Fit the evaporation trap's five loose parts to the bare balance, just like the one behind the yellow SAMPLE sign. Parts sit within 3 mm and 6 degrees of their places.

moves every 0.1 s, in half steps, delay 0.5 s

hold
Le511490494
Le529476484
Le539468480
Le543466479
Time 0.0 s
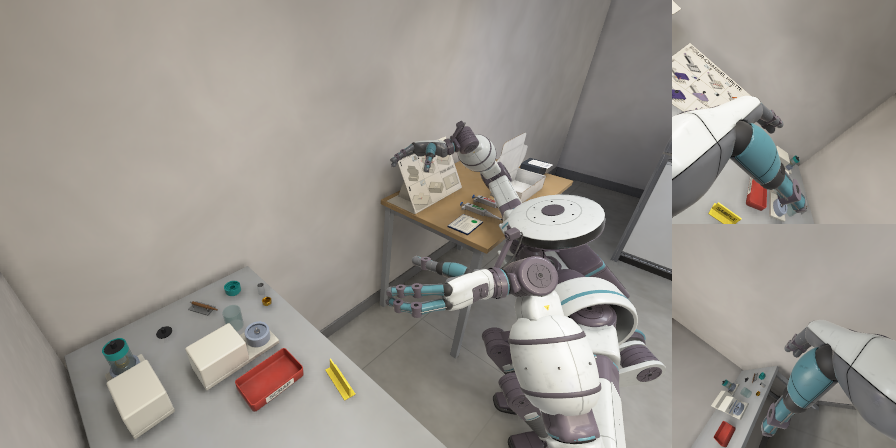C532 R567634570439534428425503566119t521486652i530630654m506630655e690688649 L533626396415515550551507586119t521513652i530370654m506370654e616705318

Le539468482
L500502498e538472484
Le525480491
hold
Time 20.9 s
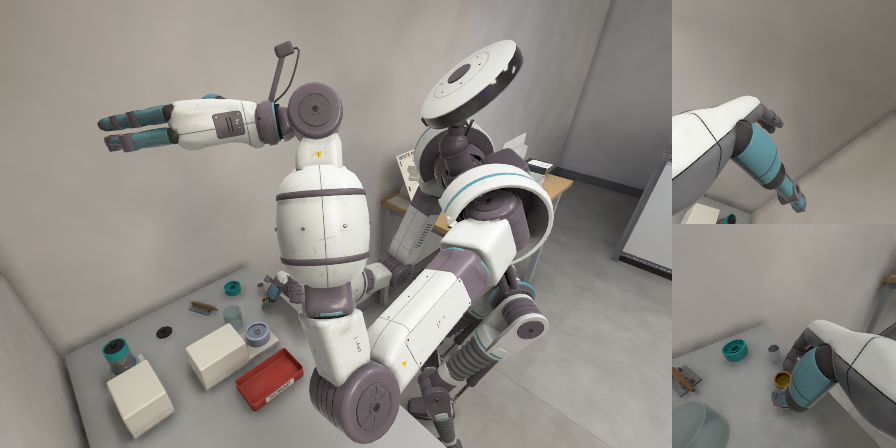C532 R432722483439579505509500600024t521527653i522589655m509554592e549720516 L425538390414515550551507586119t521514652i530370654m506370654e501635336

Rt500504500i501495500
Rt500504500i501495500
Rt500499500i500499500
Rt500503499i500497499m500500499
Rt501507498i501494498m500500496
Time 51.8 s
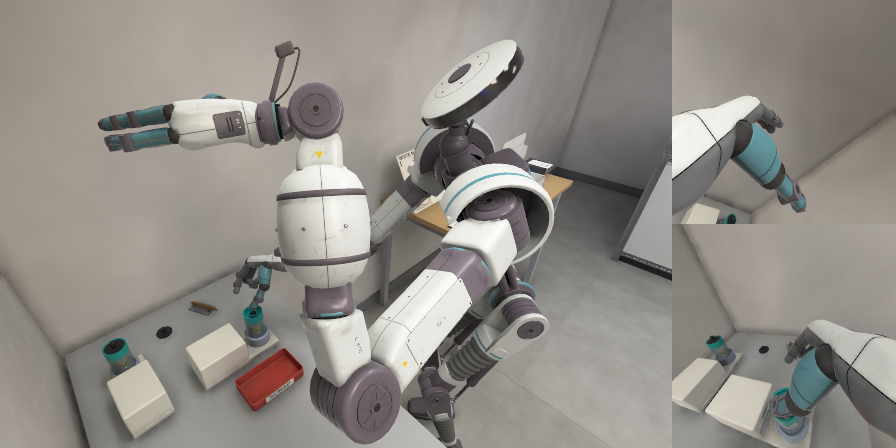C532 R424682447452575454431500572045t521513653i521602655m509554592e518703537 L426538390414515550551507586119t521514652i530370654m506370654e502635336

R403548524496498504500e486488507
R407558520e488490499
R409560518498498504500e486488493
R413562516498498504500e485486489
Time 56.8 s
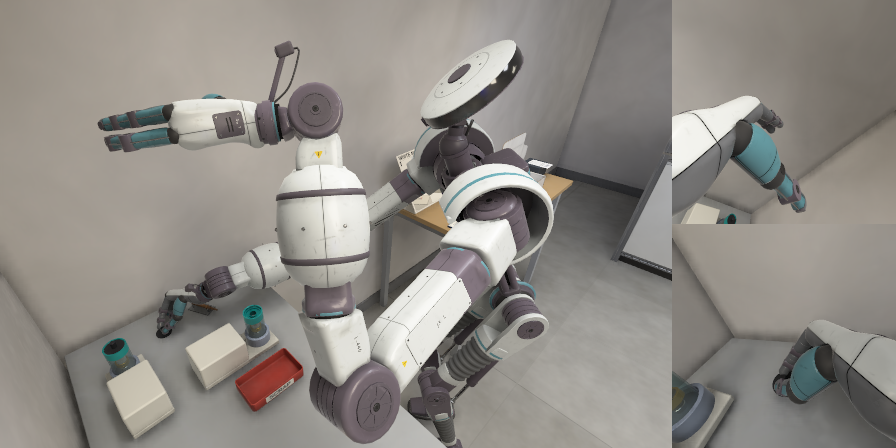C532 R351722453452570447427500568000t522542653i524572655m509554586e497685522 L425538390414515550551507586119t521514652i530370654m506370654e501635336

R579428485500500500500m500501498e525526533
R589436484e531530529
R595448484500502500500e533532525
R599456486e537534520
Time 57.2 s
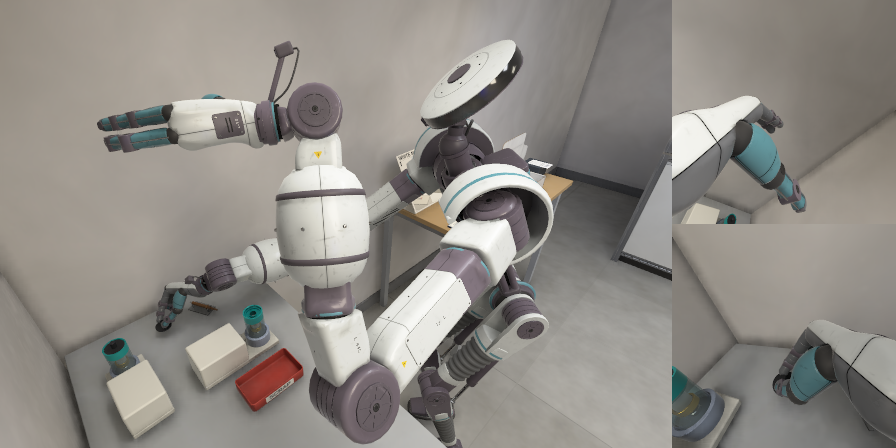C532 R354712453452570448427500568001t521542653i524571655m509554582e498685524 L425538390415515550551507586119t521514652i530370654m506370654e501635336

R603466486500502498500e539534516
R606468489500502498500e539534514
R606466489500502498500e536530510
R608468489500504498500e536530506
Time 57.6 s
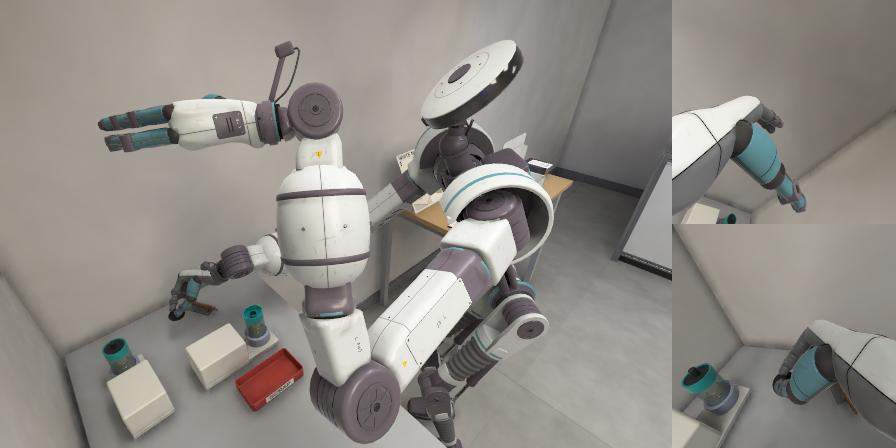C532 R371698450451570448427500568001t521542653i524571655m509555579e503691531 L425538390415515550551507586119t521514652i530370654m506370654e502635336

R606466489e534526503
R604468492500504500500e532524501
R598472494500504500500e530522497
R584484494502504498500e526518495
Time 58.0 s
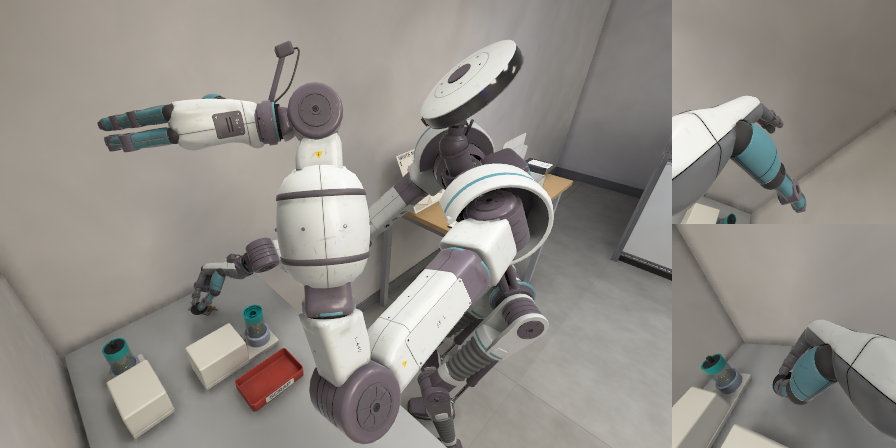C532 R391690448450570449429500570001t521542653i524571655m509555579e510698535 L425538390415515550551507586119t521514652i530370654m506370654e501635336

R562494493t502507498m500501499e520514495
R534500497500502498500e512508497
R512504497
hold
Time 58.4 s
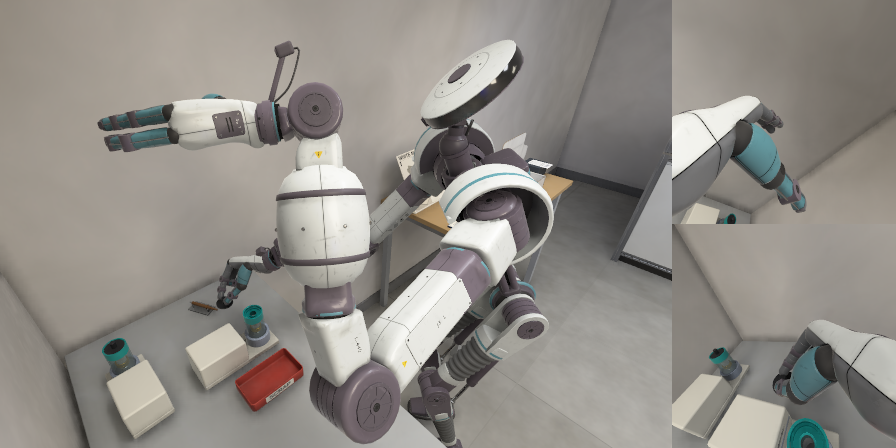C532 R413683447448569450431500572001t521542653i524571655m509555579e518703536 L425538390415515550551507586119t521514652i530370654m506370654e501635336

hold
R518506491
R533510485
R537516480
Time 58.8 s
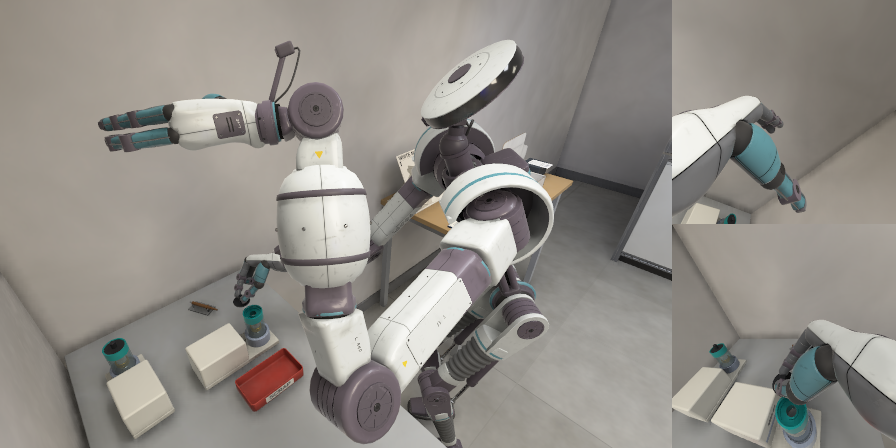C532 R424682446447570451432500574002t522542653i524571655m509556578e522707536 L426538390414515550551507586119t521514652i530370654m506370654e501635336

R529518485
R520522489
R510520496e508504506
R504518498
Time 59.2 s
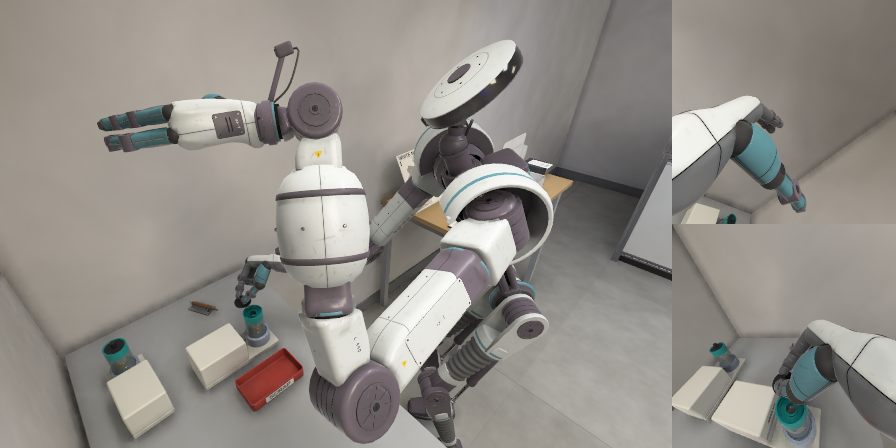C532 R425683445448570451432501573002t522542653i524571655m509556578e523707535 L425538390414515550551507586119t521514652i530370654m506370654e501635336

R500516500
R500514500
R500510500
R500508500
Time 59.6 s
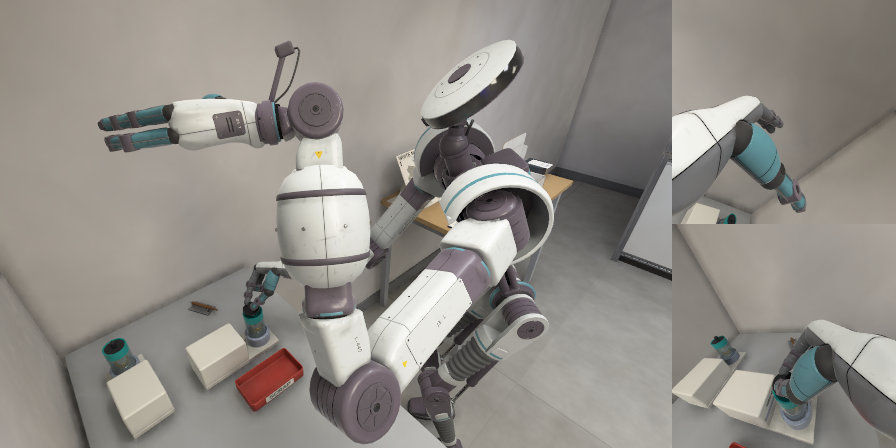C532 R431686442448570451432500573002t522542653i524571655m509556578e527710534 L425538390414515550551507586119t521514652i530370654m506370654e501635336

R500506500
R500504500
hold
hold
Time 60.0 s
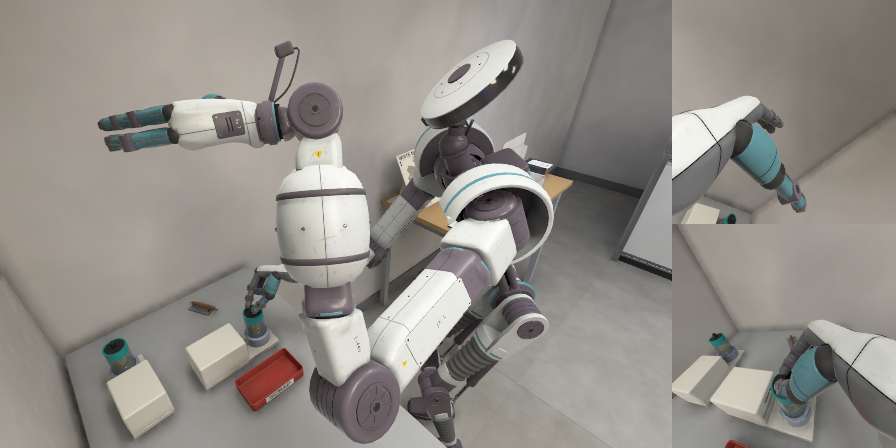C532 R431690442448570451432500573002t522542653i524571655m509556578e528710535 L425538390414515550551507586119t521514652i530370654m506370654e501635336

Rt500503499i500497499
R500500500500498500500t499500500i500499500
Rt500499500i500501500
hold
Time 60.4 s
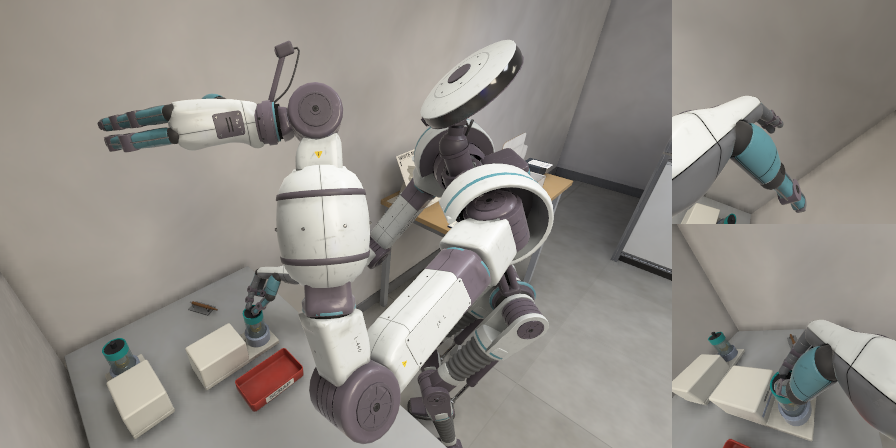C532 R431691442448570451432500573002t522542653i524571655m509556578e529711535 L425538390414515550551507586119t521514652i530370654m506370654e501635336

Rt500499500i500501500
Ri500501500
R500496500t500495500i499506500m500500501
R500488502t500493500i499508499m500500502
R500472500i499507500m500498509
R502456502t500498500m500496508e478488493
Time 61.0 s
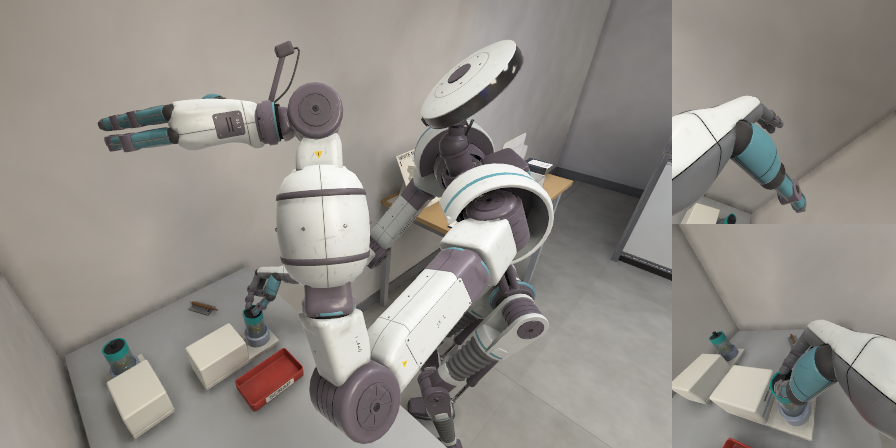C532 R431691442448570451431500573004t522540653i524573655m509556578e529711535 L425538390414515550551507586119t521514652i530370654m506370654e501635336

R511442514m499499508e476486501
R521436531m499501505e481486513
R530438551500498500500m500502505
R537446564m500500503
